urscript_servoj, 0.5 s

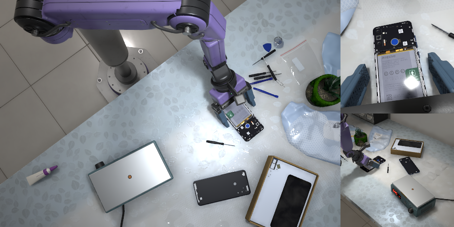R joints 44 -90 72 95 -123 36 -15, 499 176 19, 69 1 -73, 1 -100 0, 94. Camera 460 -54 900, -9 7 -99, 61 79 0
servoj([0.7631, -1.5728, 1.2632, 1.6657, -2.1442, 0.6251, -0.2597])
rq_move(0)

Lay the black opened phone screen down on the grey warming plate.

servoj([0.7632, -1.5728, 1.2483, 1.6770, -2.1399, 0.6231, -0.2652])
rq_move(84)
